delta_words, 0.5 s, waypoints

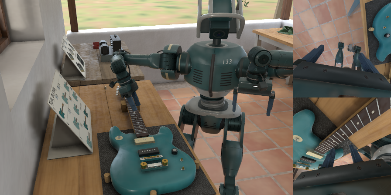R -61 617 1240, 36 92 -12, 28 1 96, 45. L 384 499 954, 0 100 0, -95 0 31, 110. Base. Camera 745, -1 42 91, 100 2 0

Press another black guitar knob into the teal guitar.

R left 114 down 2 away 158 tipaway 3 cw 7 tipleft 8 L right 0 tipaway 0 B500500500
